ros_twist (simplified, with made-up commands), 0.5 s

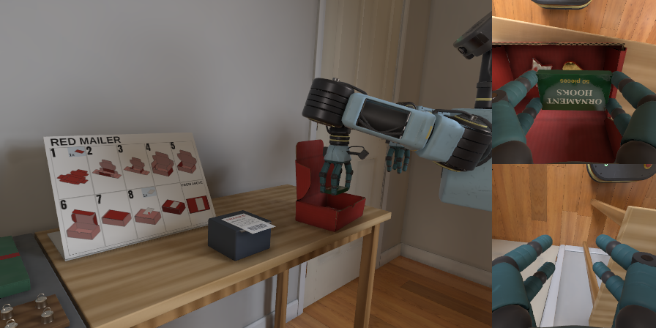R 341 -312 140, 0 0 -100, 0 100 0, 48, tips 19 -32 131, 19 32 131, -19 31 131, -19 -32 131. L 403 80 117, -1 1 -100, -1 100 1, 78, tips 19 48 131, 19 -47 131, -19 -47 131, -19 48 131. Base. Camera -44 1030 361, 64 -74 -18, -75 -66 4

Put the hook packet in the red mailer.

right_twist: {linear: {x: 0.000, y: 0.000, z: 0.000}, angular: {x: 0.00, y: 0.00, z: 0.00}}
right_gripper: {position: 0.048}
right_thumb: {thumb_x: 0.000, thumb_y: 0.000, thumb_z: 0.000}
right_index: {index_x: 0.000, index_y: 0.000, index_z: 0.000}
right_middle: {middle_x: 0.000, middle_y: 0.000, middle_z: 0.000}
right_ring: {ring_x: 0.000, ring_y: 0.000, ring_z: 0.000}
left_twist: {linear: {x: 0.026, y: -0.035, z: -0.136}, angular: {x: 0.00, y: 0.00, z: 0.00}}
left_gripper: {position: 0.063}
left_thumb: {thumb_x: 0.000, thumb_y: 0.000, thumb_z: 0.000}
left_index: {index_x: 0.000, index_y: 0.000, index_z: 0.000}
left_middle: {middle_x: 0.000, middle_y: 0.000, middle_z: 0.000}
left_ring: {ring_x: 0.000, ring_y: 0.000, ring_z: 0.000}
cmd_vel: {linear: {x: 0.000, y: 0.000}, angular: {z: 0.000}}
